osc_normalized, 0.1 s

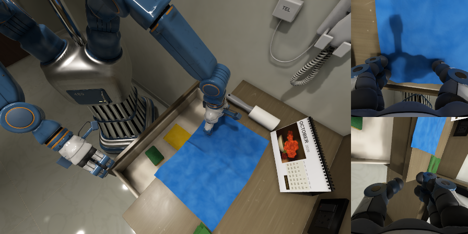R 572 208 950, 40 61 -68, 37 57 73, 20, tips 0 -22 116, 15 21 117, -15 20 117. L 406 583 865, 7 19 -98, 81 -59 -6, 78, tips 0 53 115, 15 -48 118, -15 -48 118. Camera 682 422 1420, -48 1 -88, 6 100 -2

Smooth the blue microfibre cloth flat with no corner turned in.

[0.000, 0.000, 0.000, 0.000, 0.000, 0.000, 0.65, 0.000, 0.000, 0.000, 0.000, 0.000, 0.000, 0.000, 0.000, 0.000, -0.007, 0.003, 0.000, -0.002, -0.008, 0.001, -0.56, 0.000, 0.011, -0.002, 0.000, -0.008, 0.000, 0.000, -0.009, 0.000]
